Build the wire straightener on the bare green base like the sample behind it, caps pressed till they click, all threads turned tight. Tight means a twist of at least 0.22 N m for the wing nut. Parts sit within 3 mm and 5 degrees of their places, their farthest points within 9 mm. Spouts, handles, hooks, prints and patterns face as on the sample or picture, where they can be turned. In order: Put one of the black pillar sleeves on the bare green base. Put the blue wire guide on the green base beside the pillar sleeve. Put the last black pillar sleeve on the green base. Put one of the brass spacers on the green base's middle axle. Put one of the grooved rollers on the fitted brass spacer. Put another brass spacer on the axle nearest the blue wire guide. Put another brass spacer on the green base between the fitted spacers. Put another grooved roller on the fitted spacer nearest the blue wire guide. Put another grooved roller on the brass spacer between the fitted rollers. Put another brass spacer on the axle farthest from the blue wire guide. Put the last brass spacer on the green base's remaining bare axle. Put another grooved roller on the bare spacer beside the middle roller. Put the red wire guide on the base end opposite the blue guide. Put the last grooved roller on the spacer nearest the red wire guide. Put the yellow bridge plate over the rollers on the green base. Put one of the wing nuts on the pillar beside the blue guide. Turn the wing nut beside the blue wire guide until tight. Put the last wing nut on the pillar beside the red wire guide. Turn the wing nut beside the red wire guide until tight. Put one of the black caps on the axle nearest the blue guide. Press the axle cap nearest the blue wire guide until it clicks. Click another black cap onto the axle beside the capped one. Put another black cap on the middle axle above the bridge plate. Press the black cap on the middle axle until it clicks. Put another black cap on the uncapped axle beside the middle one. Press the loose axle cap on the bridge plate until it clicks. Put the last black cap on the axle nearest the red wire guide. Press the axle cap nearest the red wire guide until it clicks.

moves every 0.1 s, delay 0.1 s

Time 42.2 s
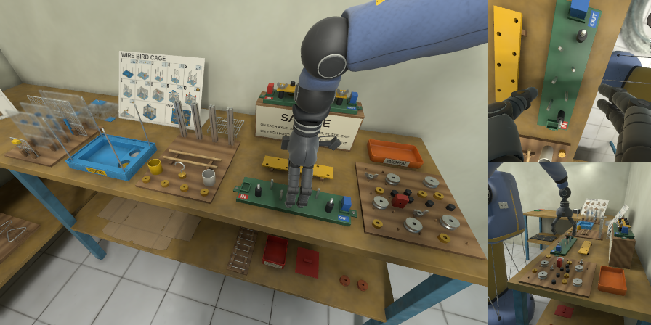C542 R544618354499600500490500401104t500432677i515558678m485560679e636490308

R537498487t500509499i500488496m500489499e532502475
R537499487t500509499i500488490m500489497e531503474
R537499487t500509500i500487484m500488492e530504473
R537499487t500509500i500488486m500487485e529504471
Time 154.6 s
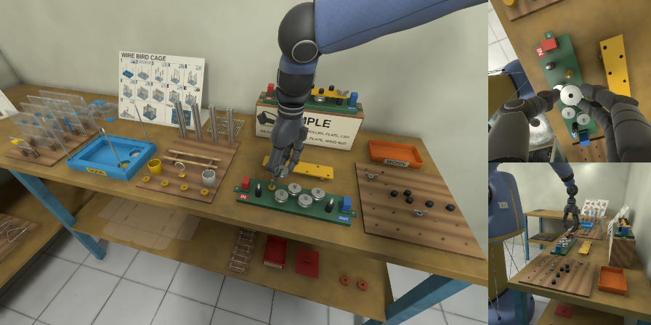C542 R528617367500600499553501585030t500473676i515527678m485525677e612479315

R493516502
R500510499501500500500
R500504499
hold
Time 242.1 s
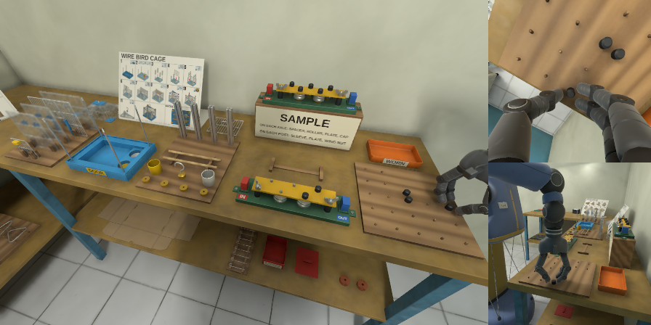C542 R657635348500600500476500597022t500477677i515522678m485522678e686513250

hold
hold
hold
Rt500505500i500496500m500496500
Rt500506500i500495500m500495500
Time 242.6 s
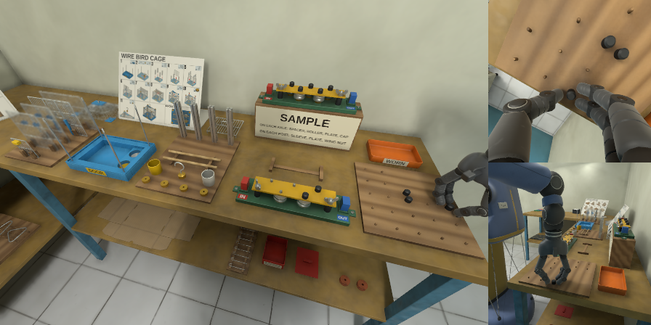C542 R657635348500600500476500597021t500478677i515521678m485521678e686513250

Rt500506500
Rt500506500i500495500m500495500
Rt500506500i500495500m500495500
Rt500501500i500495500m500495500
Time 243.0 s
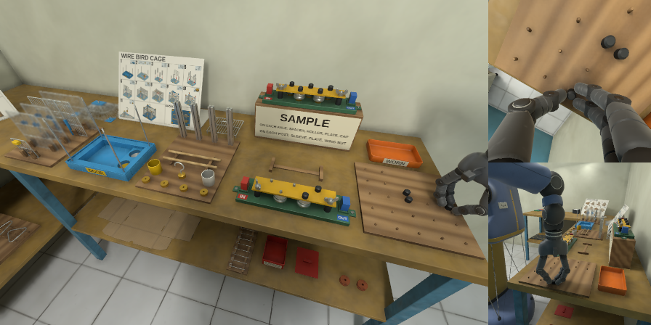C542 R657635348500600500476500597009t500484677i515516678m485516678e686513250

Ri500495500m500500499
Rt500503499i500499500m500499500
Rt500507498i500499499m500497499
Rt500508497i500499499m500496499
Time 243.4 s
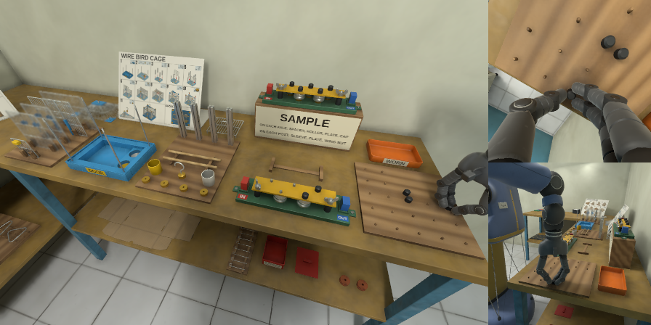C542 R657635348500600500476500597007t500484677i515513678m485515678e686513250

R499497500i500498499
R499488500t500506498i500497499
R497477500t500505498
R492464500500499500500
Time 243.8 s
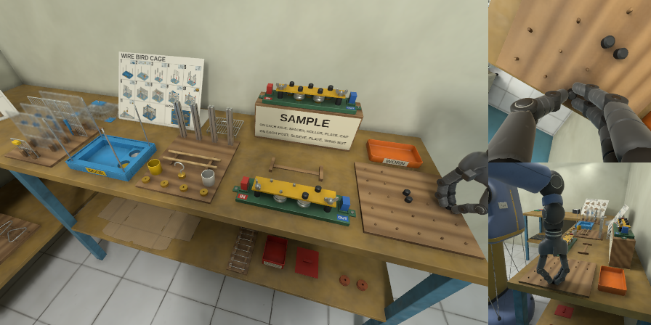C542 R657632348500600500476500597005t500487677i515514678m485515678e686512249

R484457501e492480499
R469458503500498500500e488477507
R454466505499497500500t500505498i500496498m500495498e486480516
R444479507499497500500t500506498i500495498m500494498e485485525
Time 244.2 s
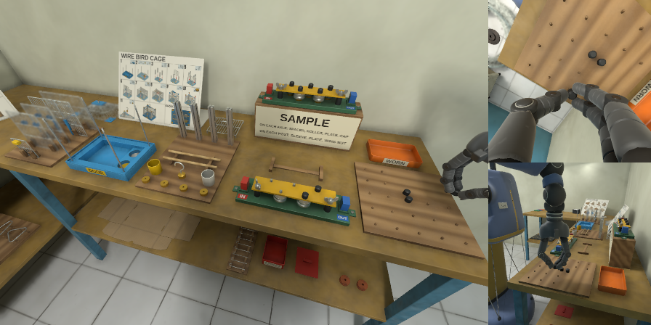C542 R648616350500600500473500596005t500486677i515514678m485515678e682502251

R440490507499498500500e485489528
R438497507500498500500e484492531
R437499506500497501500e483494532
R438499506500497501500e481494534
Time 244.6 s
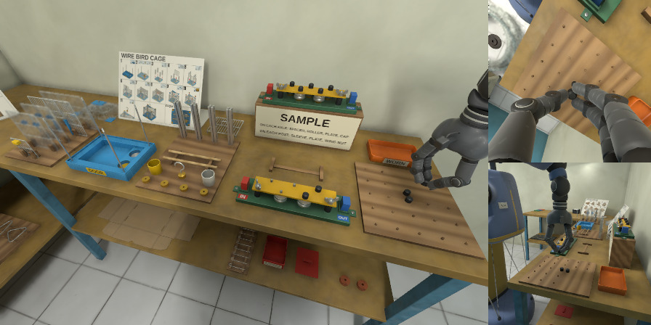C542 R623612353501600500470500595005t500486677i515514678m485514678e674497264

R438499506500497501500e479494535
R437499507e477495536
R438499507500498501500e475496537
R438500507500497501500e473497537
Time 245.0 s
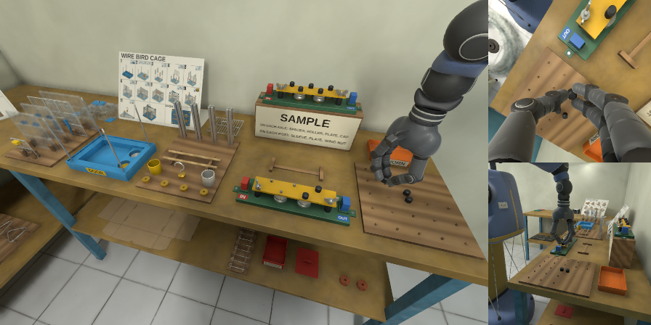C542 R597612356501600500467500594005t500486677i515514678m485514678e663493280

R438499507500497501500e471497537
R438499506500498501500e469498537
R438499506500498501500e467498536
R438501507500497501500e465500536
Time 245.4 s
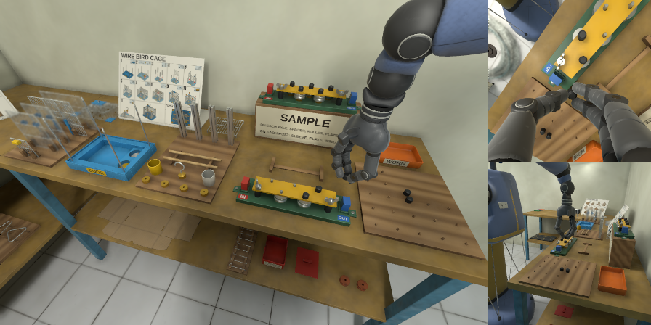C542 R571613359501600500463501593005t500486677i515514678m485514678e648490297

R440502507500497501500e464502535
R448507506e468505531
R459513504501498501500
R476516502
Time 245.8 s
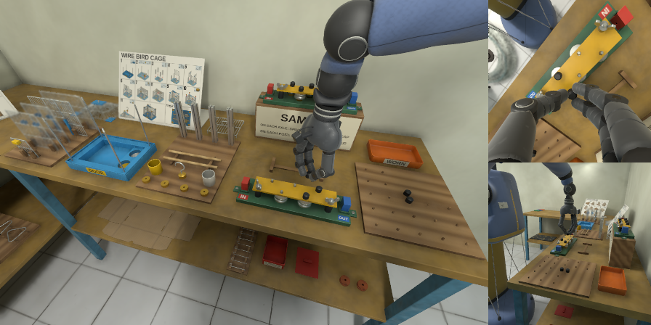C542 R548615362501600499460501592005t500486677i515514678m485514678e633491310

R491516500
R499512499500500500500
R500505499
hold
